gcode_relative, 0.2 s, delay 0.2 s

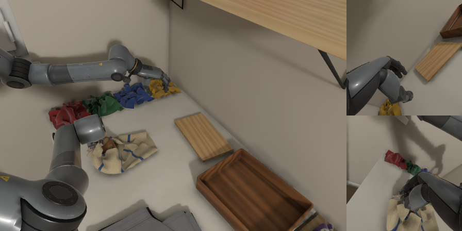R 377 123 89, -6 8 -100, 14 99 7, 0, tips 17 45 120, 25 58 123, 6 59 123, -13 57 121. L 680 259 175, 22 7 -97, -97 14 -21, 49, tips 17 -14 123, 27 -79 124, 6 -80 124, -16 -80 121. Camera 405 -538 740, 31 70 -64, 92 -38 3

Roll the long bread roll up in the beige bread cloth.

T1 G91 G1 X15.7 Y-0.8 Z2.4 A1.0 B1.1 C0.1 S0.0
T2 G91 G1 X0.0 Y0.0 Z0.0 A0.0 B0.0 C0.0 S49.4
